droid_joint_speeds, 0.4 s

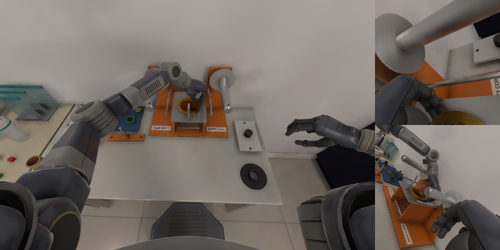R joints 98 39 -45 102 102 -103 -55, 348 -363 261, 31 35 -88, 59 66 47, 30, tips 14 25 124, 23 70 125, 6 69 126, -10 40 66, -22 39 60. L joints 8 72 -73 51 85 -54 -28, 623 -57 158, 1 -7 -100, -47 88 -7, 8, tips 14 -33 125, 24 -56 126, 6 -57 125, -10 -43 56, -22 -42 51. Torso joints 579. Base. Head 0 54. Camera 106 -2 671, 58 0 -81, 0 -100 0

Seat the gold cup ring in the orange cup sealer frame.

[0.00, 0.00, 0.00, 0.00, 0.00, 0.00, 0.00, 0.69, 0.000, 0.000, 0.000, 0.000, 0.000, 0.000, 0.000, 0.000, 0.000, 0.000, 0.000, 0.000, 0.000, 0.000, 0.000, 0.00, 0.00, 0.00, 0.00, 0.00, 0.00, 0.00, 0.80, -0.002, 0.033, 0.006, 0.003, -0.031, 0.003, 0.000, -0.024, 0.003, 0.000, 0.002, 0.003, 0.000, 0.000, 0.000, 0.000, 0.000, 0.000, 0.000, 0.00, 0.00]
